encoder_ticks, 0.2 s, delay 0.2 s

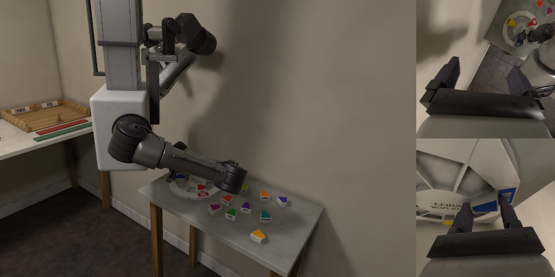R joints 68 -1 -110 124 -140 75 60, 216 131 820, 12 37 -92, -96 30 0, 54. L joints 134 -14 43 137 40 111 -164, 130 374 1297, 50 -4 -87, -39 -90 -18, 94. Torso joints 465. Base. Camera 181 -1030 1534, 12 91 -41, 99 -11 5
2816,2041,792,3460,460,2902,2729,54,3573,1891,2542,3603,2498,3315,181,94,465,0,0,2048

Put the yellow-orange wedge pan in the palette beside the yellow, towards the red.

2829,2041,808,3474,479,2911,2727,59,3573,1891,2542,3603,2499,3315,182,94,465,0,0,2048
